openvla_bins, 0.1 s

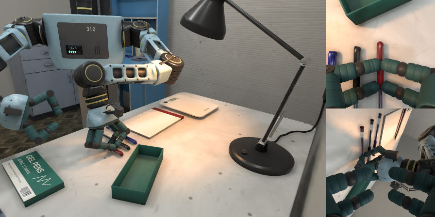R -262 30 543, 81 22 54, 18 -98 13, 19, tips 19 -18 109, 19 18 109, -19 18 109, -19 -18 109. L -144 121 590, 24 96 17, -61 28 -74, 0, tips 19 7 108, 19 -7 108, -19 -10 109, -19 9 109. Camera 341, 3 -93 -38

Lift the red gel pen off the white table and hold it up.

128 128 128 128 128 128 44 128 128 128 128 128 128 128 128 128 128 128 128 128 127 128 128 128 128 0 128 128 128 128 127 128 128 128 128 128 128 128
